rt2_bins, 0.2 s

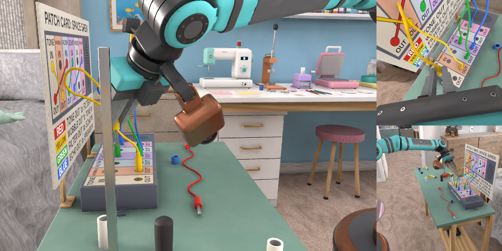R 883 382 177, 51 -40 -77, -61 -79 0, 13. Camera 725 934 300, 6 -97 -24, -100 -6 1

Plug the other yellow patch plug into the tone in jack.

0 133 124 103 122 118 127 255
